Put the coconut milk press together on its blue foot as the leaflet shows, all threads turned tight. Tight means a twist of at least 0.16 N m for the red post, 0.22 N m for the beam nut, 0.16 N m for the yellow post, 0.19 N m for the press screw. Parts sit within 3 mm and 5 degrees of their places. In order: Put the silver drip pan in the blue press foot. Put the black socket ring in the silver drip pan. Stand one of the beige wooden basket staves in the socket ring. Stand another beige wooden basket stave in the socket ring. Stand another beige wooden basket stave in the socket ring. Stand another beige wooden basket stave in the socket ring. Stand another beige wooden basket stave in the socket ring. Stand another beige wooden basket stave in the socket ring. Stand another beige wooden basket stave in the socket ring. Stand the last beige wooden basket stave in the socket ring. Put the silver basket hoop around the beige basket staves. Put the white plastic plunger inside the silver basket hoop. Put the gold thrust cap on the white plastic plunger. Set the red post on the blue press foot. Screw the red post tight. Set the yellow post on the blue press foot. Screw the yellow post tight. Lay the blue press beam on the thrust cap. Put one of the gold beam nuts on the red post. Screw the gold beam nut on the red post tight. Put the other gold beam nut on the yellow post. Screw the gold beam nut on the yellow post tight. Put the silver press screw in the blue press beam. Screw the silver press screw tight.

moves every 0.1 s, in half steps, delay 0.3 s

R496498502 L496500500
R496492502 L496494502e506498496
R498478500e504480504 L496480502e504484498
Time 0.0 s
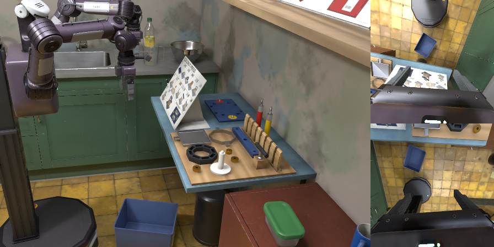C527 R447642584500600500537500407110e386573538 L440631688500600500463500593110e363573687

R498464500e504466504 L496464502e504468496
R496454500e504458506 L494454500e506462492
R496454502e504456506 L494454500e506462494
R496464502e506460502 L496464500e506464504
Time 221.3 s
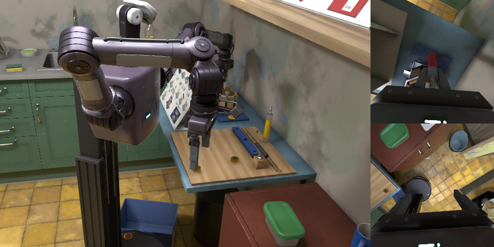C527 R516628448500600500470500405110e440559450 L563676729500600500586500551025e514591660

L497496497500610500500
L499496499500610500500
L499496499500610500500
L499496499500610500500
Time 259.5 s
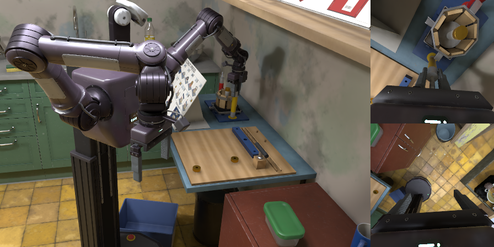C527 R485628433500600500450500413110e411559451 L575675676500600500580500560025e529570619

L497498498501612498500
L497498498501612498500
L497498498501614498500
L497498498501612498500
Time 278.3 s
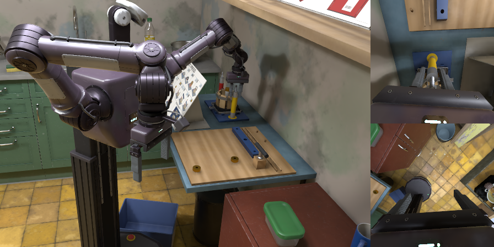C527 R485628432500600500450500413110e411559451 L575676676500600500402500478036e538578614

L497496498500392500500
L497498498500390500500
L497498501500390500500
L497498501500392500500
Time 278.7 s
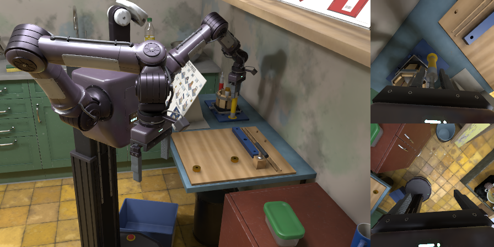C527 R485628433500600500450500413110e411559451 L575676676500600500451500413036e533573617

L498498499500392500500
L498498499500392500500e484494514
L497496498500392500500e496498502
L496496500500392500500e501500498
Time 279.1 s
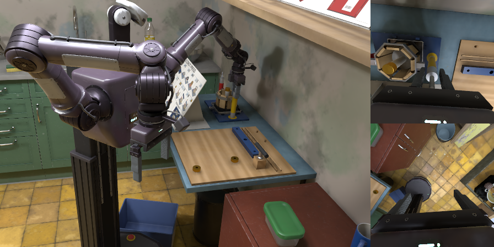C527 R485628433500600500450500413110e411559451 L575676676500600500533500406036e527569621

L497498501500392500500e501502498
L498498499500392500500e500502500
L498498499500390500500e501500498
L497498501500390500500e500500500
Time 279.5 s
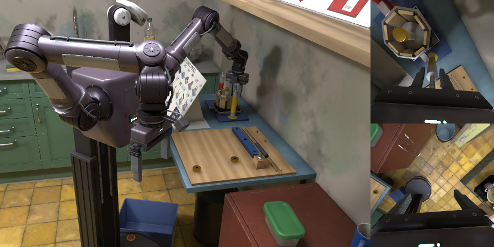C527 R485628433500600500450500413110e411559451 L575676676500600500592500462036e525568623

L497498501500390500500e503500499
L497498498500392500500e500500500
L497498498500392500500e501502498
L498498499500390500500e499502502
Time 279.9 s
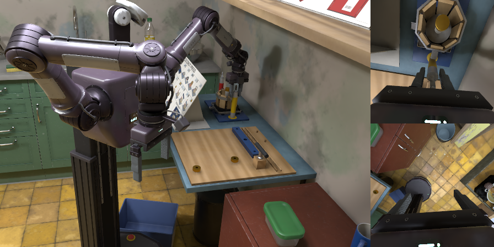C527 R485628433500600500450500413110e411559451 L575676676500600500590500543036e524568623

L497496501500390500500
L497498501498416499500
L496498500500462500500
hold
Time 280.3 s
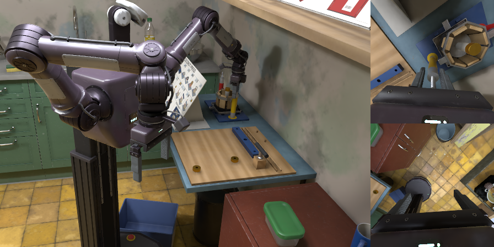C527 R485628433500600500450500413110e411559451 L575676676500600500528500596036e524568623

L498498499500500500500
hold
hold
hold
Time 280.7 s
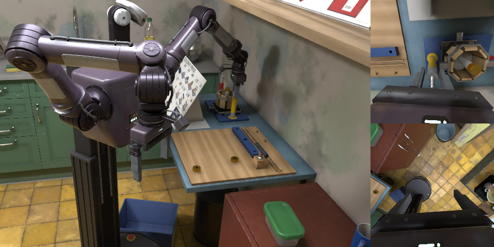C527 R485628433500600500450500413110e411559451 L575676676500600500489500599036e522568626

L497496498500500500478
hold
hold
hold
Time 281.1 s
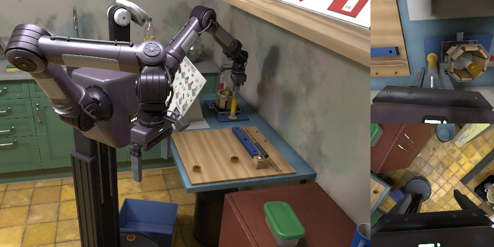C527 R485628433500600500450500413110e411559451 L575676676500600500490500599036e522568626

L497498501
hold
hold
hold
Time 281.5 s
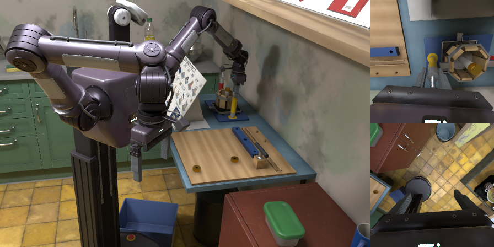C527 R485628433500600500450500413110e411559451 L575676676500600500489500599025e522568626

L497498498500508500500
L497498498500548500500
L497498498500588500500
L497498498500606500500
L498498496500610500500
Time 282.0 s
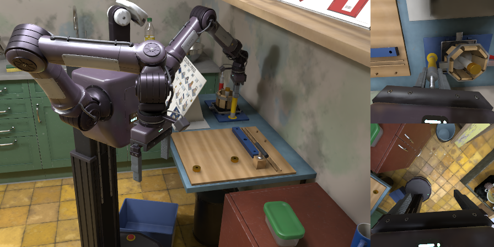C527 R485628433500600500450500413110e411559451 L575676676500600500492500600025e522568626

L497498498500608500500
L497498498500608500500
L497498498500610500500
L497498498501610498500
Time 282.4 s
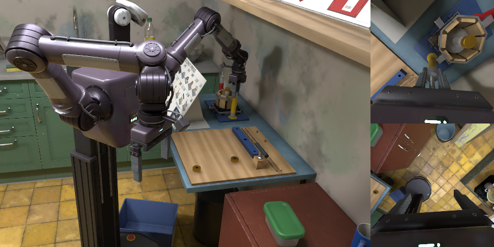C527 R485628433500600500450500413110e411559451 L575676676500600500562500578025e527569621

L497498498501608498500
L497498498503608499500
L497498498501610498500
L497498498501608498500
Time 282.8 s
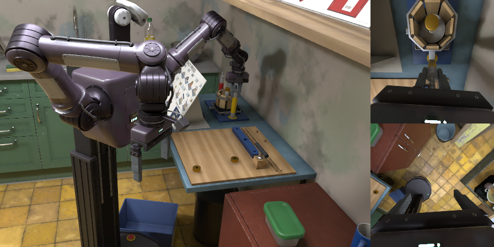C527 R485628433500600500450500413110e411559451 L575676676500600499600500505025e533573617

L497498498501608498500
L497498498501610498500
L497498498501610498500
L497498498501608498500
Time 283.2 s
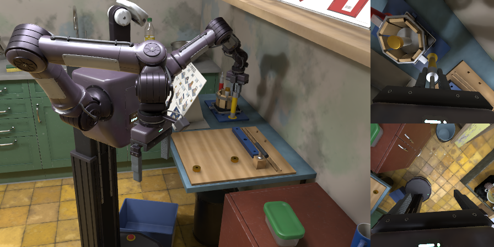C527 R485628433500600500450500413110e411559451 L575676676500600500571500429025e539579613

L497498498501608498500e517526492
L497498498501610498500e509514496
L497498498501610498500e503504499
L497498498501608498500e500500500
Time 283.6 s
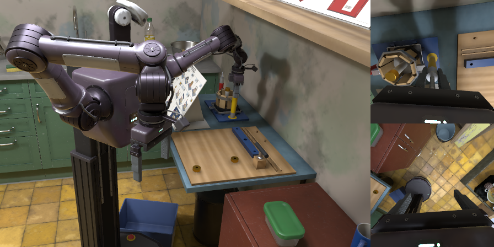C527 R485628433500600500450500413110e411559451 L575676676500600500494500400025e544586610

L497498498501604498500e500500500
L497498498501600498500e500500500
L497498498501582498500
L497498498501564498500e499498502
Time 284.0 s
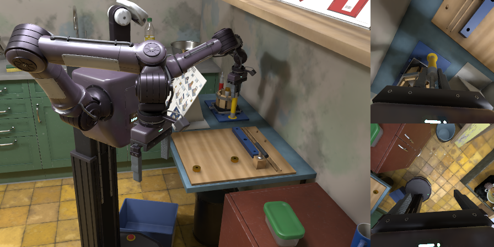C527 R485628433500600500450500413110e411559451 L575676676500600500422500438025e545587610

L497498498500556500500
L497498498500556500500e499498502
L496498500500558500500e498496503
L497498498500558500500
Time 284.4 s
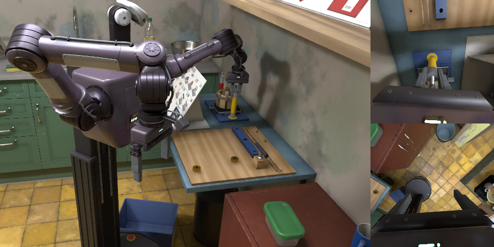C527 R485628433500600500450500413110e411559451 L575676676500600500400500496025e545587610

L497498501500556500500e502504501
L499498502500552500500e498498503
L498498499500534500500
hold
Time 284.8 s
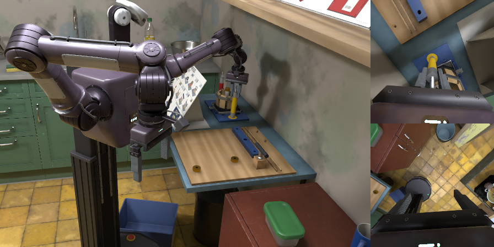C527 R485628432500600500450500413110e411559451 L575676676500600500407500538026e545587610

L498498499
hold
hold
hold
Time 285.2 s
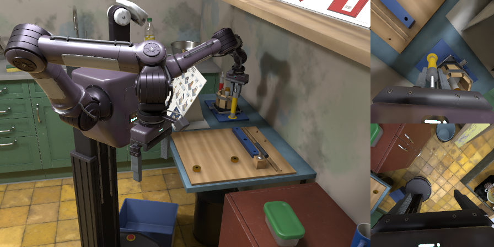C527 R485628433500600500450500413110e411559451 L575676676500600500419500559025e545587610

L498498499501502498524
hold
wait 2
L498498499500500500500
hold
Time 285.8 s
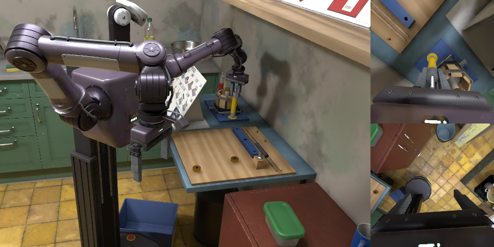C527 R485628433500600500450500413110e411559451 L575676676500600500419500559025e545587610

hold
hold
L496480500
L496450500e480466502
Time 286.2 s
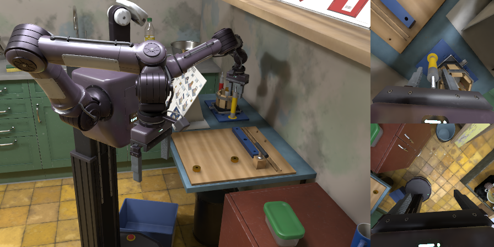C527 R485628432500600500450500413110e411559451 L576677676500600500419500559049e545587610

L497428498e469448504
L496422500e475460503
L496436495e488478497
L495464485500496500500
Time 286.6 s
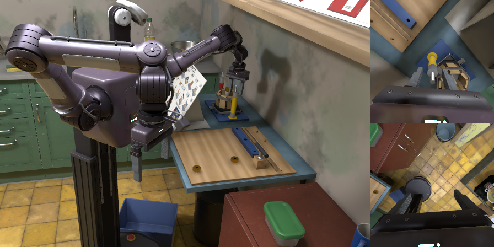C527 R486628433500600500450500413110e411559451 L575670676500600500419500559049e543584610

L495492466500490500500
L493518444500486500500
L492536424500480500500
L491550406500472500500
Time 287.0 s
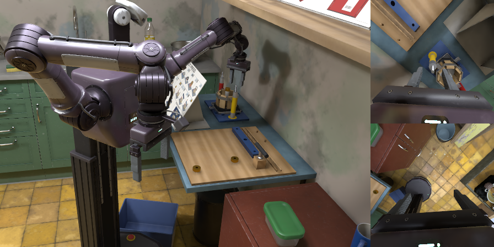C527 R485628433500600500450500413110e411559451 L575659674500600500418500557049e539577609

L494556397498466499500
L501552394498458499500
L510548395500452500500e489498424
L519546396500448500500
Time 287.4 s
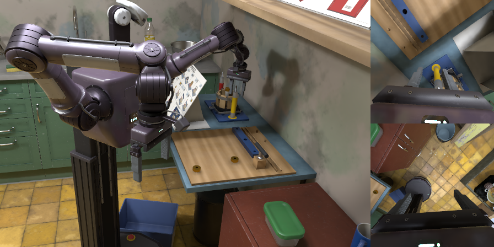C527 R485628432500600500450500413110e411559451 L574668656500600500409500541049e543578592

L523546396500450500500
L520550397500458500500
L517552402498466499500
L513552411498472499500
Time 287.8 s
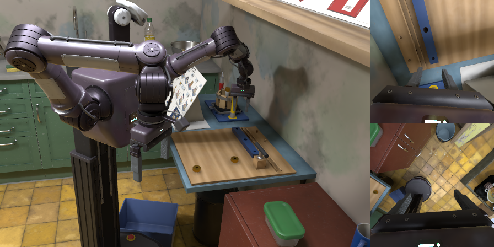C527 R485628432500600500450500413110e411559451 L577679632500600500400500505049e541578575

L509546433500480500500e495512473
L503538462500488500500
L502526482498494499500
L500514493
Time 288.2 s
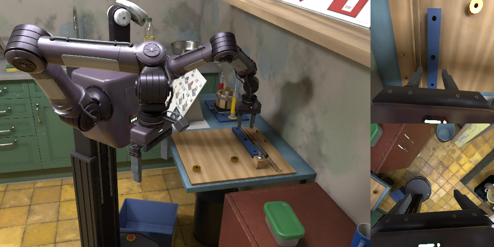C527 R485628432500600500450500413110e411559451 L581691611500600500402500480049e539581564

L499506497
hold
hold
hold
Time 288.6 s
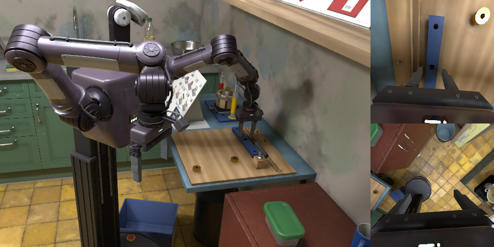C527 R485628432500600500450500413110e411559451 L582697607500600500403500476049e539583562

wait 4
L498500503
hold
L499500502
hold
